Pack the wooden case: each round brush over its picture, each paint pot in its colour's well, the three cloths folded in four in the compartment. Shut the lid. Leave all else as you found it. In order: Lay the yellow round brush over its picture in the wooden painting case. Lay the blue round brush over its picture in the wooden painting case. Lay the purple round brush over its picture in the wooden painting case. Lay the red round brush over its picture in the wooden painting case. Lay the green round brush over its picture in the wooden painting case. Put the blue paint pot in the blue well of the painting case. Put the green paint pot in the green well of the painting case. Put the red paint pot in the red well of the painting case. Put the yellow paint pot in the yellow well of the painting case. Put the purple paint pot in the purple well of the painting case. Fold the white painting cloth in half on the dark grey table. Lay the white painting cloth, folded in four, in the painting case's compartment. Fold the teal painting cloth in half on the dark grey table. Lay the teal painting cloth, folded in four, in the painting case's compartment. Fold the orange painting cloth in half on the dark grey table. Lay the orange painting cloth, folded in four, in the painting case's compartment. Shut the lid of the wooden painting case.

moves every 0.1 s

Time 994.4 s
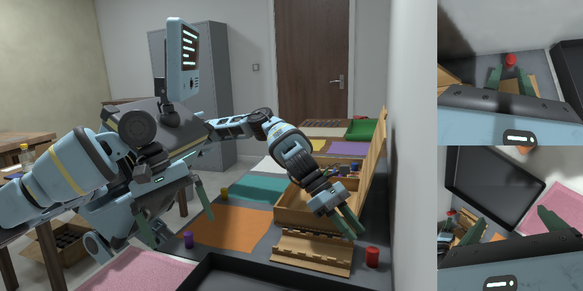C515 R475579383530594485407526473110e392561373 L575611416547571448426500433033e535556519

L500501500500500500511
L501502499
L503504497
L504505496
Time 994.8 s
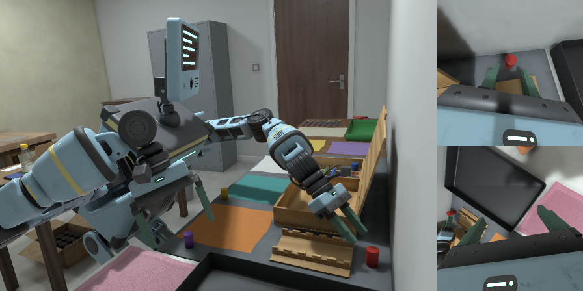C515 R475579383530594485407526473110e392561373 L575612416547571448426500433044e534557518

L506507495499500499500
L507509493
L507511492
L508510491
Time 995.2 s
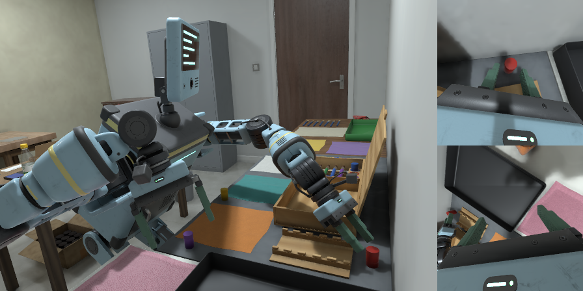C515 R475579383530594485407526473110e392561373 L578616412547570447426500433044e532562515

L508510492
L506509494
L504506496
L503504497
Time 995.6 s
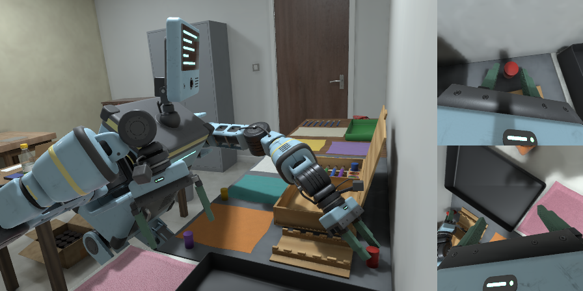C515 R475579383530594485407526473110e392561373 L581619410547571447426500433044e529567511

hold
hold
hold
L500500500500500500495
L500500500
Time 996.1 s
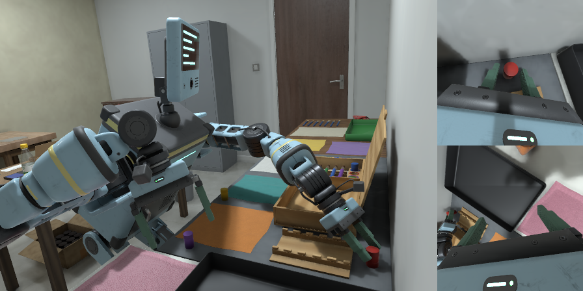C515 R475579383530594485407526473110e392561373 L581620409547570447426500433041e529568510

L500500500500500500495
hold
L500500500500500500495
hold
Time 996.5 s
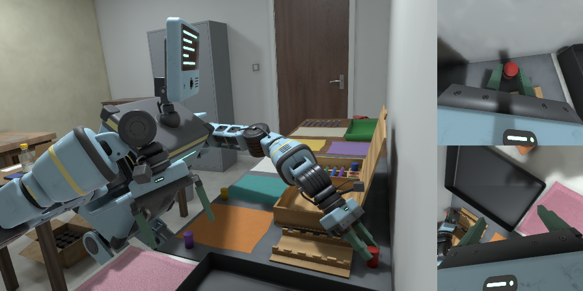C515 R475579383530594485407526473110e392561373 L581620409547570447426500433031e529568510

L500500500500500500495
hold
L500500500500500500495
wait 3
L499496501
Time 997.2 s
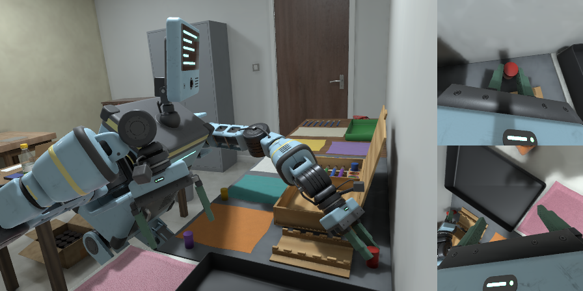C515 R475579383530594485407526473110e392561373 L581620409547570447426500433028e529568510

L498491502
L496482504
L493475506
L490467513
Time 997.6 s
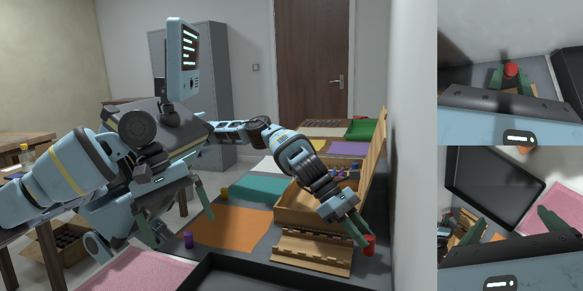C515 R476579383530594485407526473110e392561373 L579611412547570447426500433028e531562513

L487464520
L485471531
L484480539e513464543
L485486543e511469544
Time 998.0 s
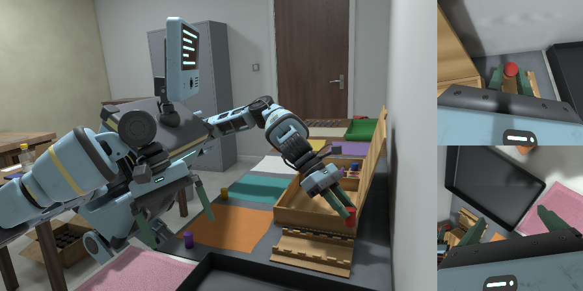C515 R476579383531594485407526473110e392561373 L573599426548570447426500433028e538547528

L487488545
L493491546501497501500
L499493547501494500500
L506496547500490500500e502487536
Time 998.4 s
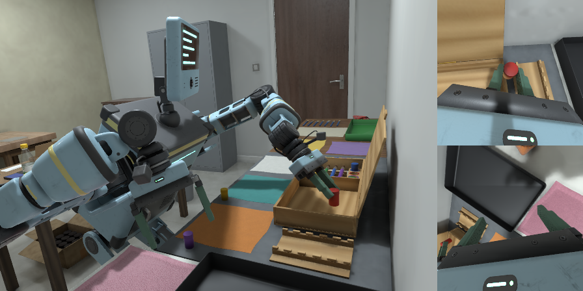C515 R476579383530594485407526473110e391561373 L571595447551570450430500429028e542538547

L513498547500486500500e504497533
L517498548500484500500e506506532
L518500548500485501500e504504532
L518500548500485501500e501501530
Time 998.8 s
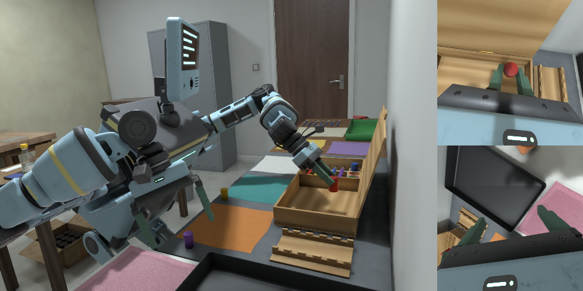C515 R476579383531594485407526473110e392561373 L579594467560570462448499415028e544538562

L517499548500485500500e503510531
L517499548501485500500
L518499549501485500500
L519499548500484499500
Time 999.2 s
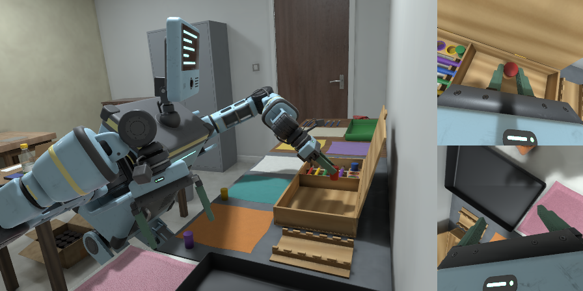C515 R476579383530594485407526473110e392561373 L588594488567570478468500405028e545541575

L519500547500484500500
L521500546500485500500
L523500546500485500500e498511522
L524502545500488500500e497512523
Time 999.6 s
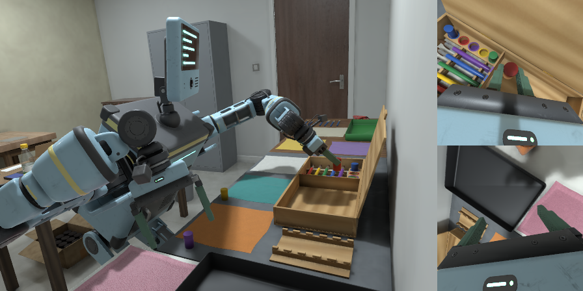C515 R475579383531594485407526473110e392561373 L598594508571570493491500400028e544545586

L525502543500492500500e495509523
L526502542500493500500e494507522
L527502541500492499500e495506517
L529504539501492499500e496507514
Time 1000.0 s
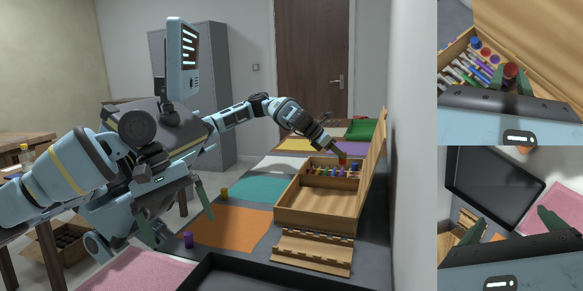C515 R475579383530594485407526473110e392561373 L610595526571570502503500400028e542548596

L530504539501492500500e497506510
L530505539500491500500
L529507537500491500500
L525515529500495500500
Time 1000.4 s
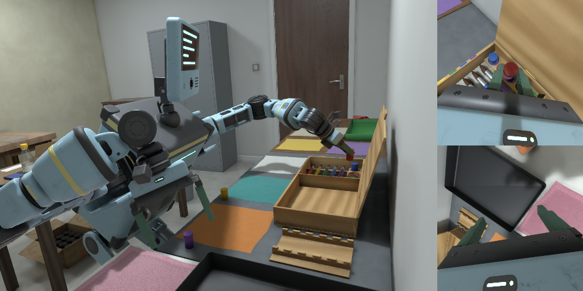C515 R475579383530594485407526473110e392561373 L624598542570570511515500401028e541551599

L521523520
L513526511
L505523503e503506497
L501516500
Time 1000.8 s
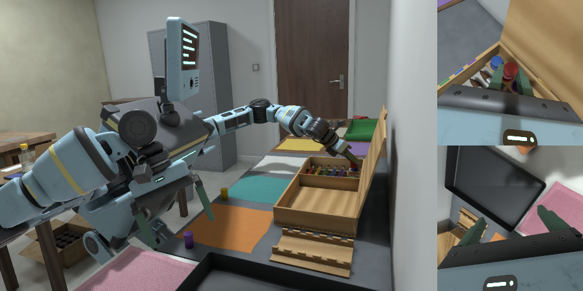C515 R476579383530594485407526473110e392561373 L629608546570570511515500401028e542556599

L500510499
hold
hold
hold
L500501500
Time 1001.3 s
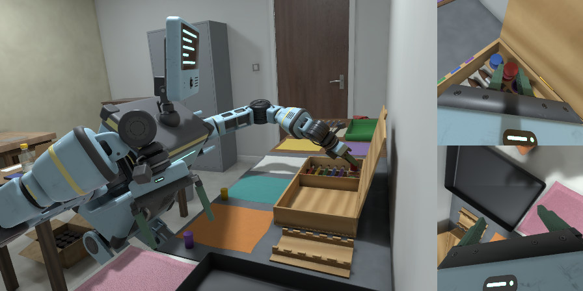C515 R475579383530594485407526473110e391560373 L629610546570570511515500401028e543557599

L500502500
L501504500
L501505500
L500505500
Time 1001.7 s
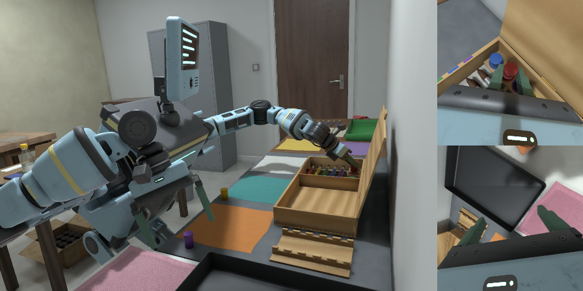C515 R476579383530594485407526473110e391560373 L629612546570570511515500401028e543557599

L500504500
L500503500
L500502500
hold
